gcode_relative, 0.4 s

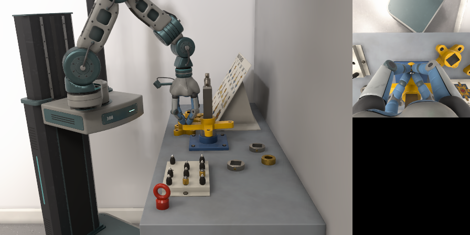R 373 169 96, 0 1 -100, 20 98 1, 11, tips 0 -14 156, 15 0 157, 0 16 156, -14 0 157. Base. Camera 1111 -841 482, -59 76 -29, 80 60 -4

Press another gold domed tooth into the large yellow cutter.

G91 G1 X0.0 Y0.0 Z6.1 A-0.2 B0.0 C0.0 S19.1
M100 (thumb) 0.0 -12.2 4.4
M100 (index) 17.0 0.0 6.3
M100 (middle) 0.0 14.5 6.2
M100 (ring) -16.6 0.0 6.4
